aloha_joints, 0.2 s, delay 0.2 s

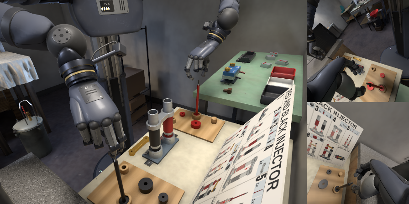R joints 86 47 -109 103 44 -51 72, 580 -199 224, 0 0 -100, 100 8 0, 21, tips 15 29 124, 24 65 126, 6 64 125, -10 40 66, -22 39 60. L joints 89 69 -115 116 115 -47 -72, 372 223 223, 2 0 -100, 17 98 1, 40, tips 15 -19 124, 23 -74 125, 6 -74 125, -10 -40 66, -22 -39 60. Torso joints 838. Base. Camera 883 -253 475, -78 41 -47, 49 87 -6
[1.545, 1.201, -2.013, 2.026, 2.004, -0.822, -1.252, 0.41, 0.015, -0.019, 0.124, 0.023, -0.074, 0.125, 0.006, -0.074, 0.125, -0.010, -0.040, 0.066, -0.022, -0.039, 0.060, 1.492, 0.827, -1.906, 1.791, 0.766, -0.888, 1.261, 0.22, 0.015, 0.029, 0.124, 0.024, 0.065, 0.126, 0.006, 0.064, 0.125, -0.010, 0.040, 0.066, -0.022, 0.039, 0.060, 0.838, 0.000, 0.000, 0.000]

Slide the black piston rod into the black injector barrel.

[1.529, 1.192, -1.982, 1.966, 2.076, -0.966, -1.450, 0.41, 0.014, -0.019, 0.124, 0.023, -0.074, 0.125, 0.006, -0.074, 0.125, -0.010, -0.040, 0.065, -0.021, -0.039, 0.060, 1.492, 0.828, -1.906, 1.792, 0.765, -0.888, 1.261, 0.22, 0.015, 0.028, 0.124, 0.024, 0.065, 0.126, 0.006, 0.064, 0.126, -0.010, 0.040, 0.067, -0.021, 0.039, 0.060, 0.839, 0.000, 0.000, 0.000]
